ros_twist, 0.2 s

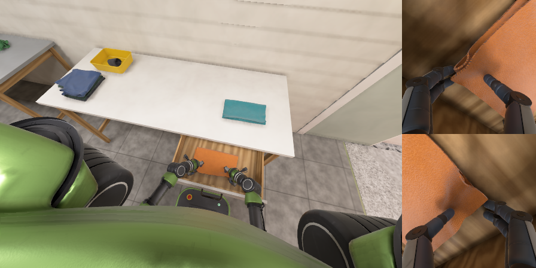R 310 -123 683, 13 13 -98, -67 -72 -19, 52, tips 0 -35 145, 12 34 146, -12 34 147. L 309 97 684, 13 -13 -98, 69 -70 18, 52, tips 0 36 146, 12 -34 146, -12 -34 147. Base. Camera 94 15 1583, 47 11 -88, 22 -97 0

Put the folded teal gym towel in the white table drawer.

right_twist: {linear: {x: -0.010, y: -0.012, z: -0.002}, angular: {x: 0.00, y: 0.00, z: 0.00}}
right_gripper: {position: 0.053}
right_thumb: {thumb_x: 0.000, thumb_y: 0.000, thumb_z: 0.000}
right_index: {index_x: 0.000, index_y: 0.000, index_z: 0.000}
right_middle: {middle_x: 0.000, middle_y: 0.000, middle_z: 0.000}
left_twist: {linear: {x: -0.014, y: 0.011, z: -0.001}, angular: {x: 0.00, y: 0.00, z: 0.00}}
left_gripper: {position: 0.052}
left_thumb: {thumb_x: 0.000, thumb_y: -0.005, thumb_z: 0.000}
left_index: {index_x: 0.000, index_y: 0.000, index_z: 0.000}
left_middle: {middle_x: 0.000, middle_y: 0.000, middle_z: 0.000}
cmd_vel: {linear: {x: 0.000, y: 0.000}, angular: {z: 0.00}}
